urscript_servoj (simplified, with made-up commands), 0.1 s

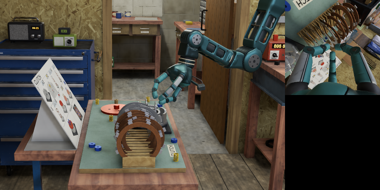R joints -24 16 101 4 -104 -16, 535 247 188, 61 53 -59, 44 40 80, 16, tips 0 -17 152, 14 8 152, -14 8 152. Torso joints 836. Base. Camera 582 1654 597, 1 -96 -27, -100 -2 2
servoj([-0.4159, 0.2846, 1.7623, 0.0661, -1.8178, -0.2840])
rq_move(227)
set_thumb([0.000, -0.017, 0.152])
set_index([0.014, 0.008, 0.152])
set_middle([-0.014, 0.008, 0.152])
set_torso([0.836])
set_base([0.000, 0.000, 0.0000])

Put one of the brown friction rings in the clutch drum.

servoj([-0.5129, 0.2534, 1.7673, 0.1642, -1.7028, 0.1497])
rq_move(226)
set_index([0.014, 0.009, 0.152])
set_middle([-0.015, 0.008, 0.152])
